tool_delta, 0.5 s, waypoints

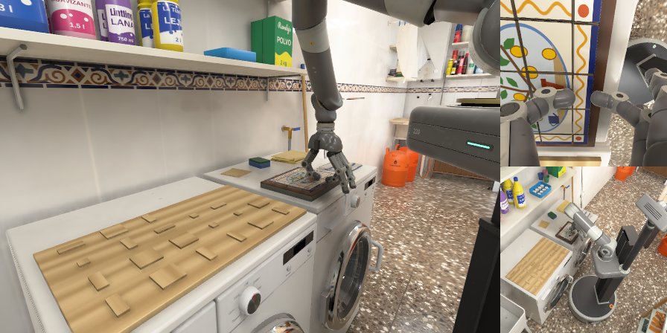R 256 290 859, 1 100 -1, 75 -2 -66, 20, tips 0 -23 158, 30 95 176, 0 20 160, -30 95 176. Base. Camera 324, 0 27 96, 100 1 0

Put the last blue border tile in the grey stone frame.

R500500499500500500504t500498500i500519489m500503500r500519489 B500500500
